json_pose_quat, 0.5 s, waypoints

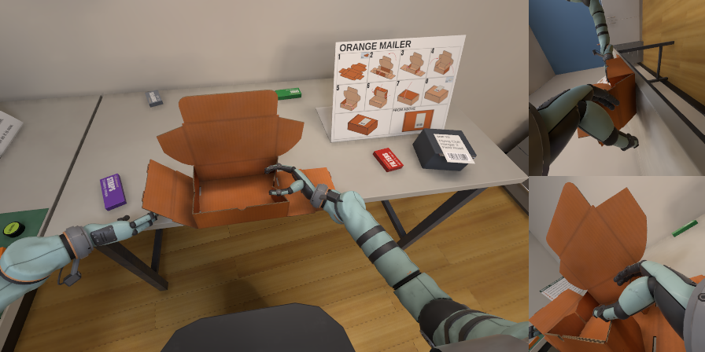R 466 -88 75, 0 100 -4, 100 0 9, 56, tips 19 6 105, 18 74 106, 7 74 105. L 415 240 64, 79 -20 -58, 9 97 -21, 62, tips 13 -2 105, 18 -76 105, 4 -77 105. Base. Head -8 49. Camera 106 -9 587, 59 -10 -80, -15 -99 1
{"right": {"position": [0.466, -0.088, 0.075], "rotation": [0.467, -0.485, -0.533, -0.513], "gripper": 0.056, "thumb": [0.019, 0.006, 0.105], "index": [0.018, 0.074, 0.106], "middle": [0.007, 0.074, 0.105]}, "left": {"position": [0.415, 0.240, 0.064], "rotation": [0.442, -0.007, 0.889, -0.117], "gripper": 0.062, "thumb": [0.013, -0.002, 0.105], "index": [0.018, -0.076, 0.105], "middle": [0.004, -0.077, 0.105]}, "base": [0.000, 0.000, 0.000], "head": [-0.148, 0.847]}

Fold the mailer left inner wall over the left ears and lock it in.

{"right": {"position": [0.467, -0.088, 0.068], "rotation": [0.475, -0.485, -0.526, -0.512], "gripper": 0.059, "thumb": [0.013, 0.004, 0.105], "index": [0.018, 0.075, 0.106], "middle": [0.003, 0.075, 0.105]}, "left": {"position": [0.430, 0.212, 0.079], "rotation": [0.324, 0.051, 0.912, -0.245], "thumb": [0.013, -0.002, 0.104], "index": [0.017, -0.077, 0.105], "middle": [0.003, -0.077, 0.105]}}
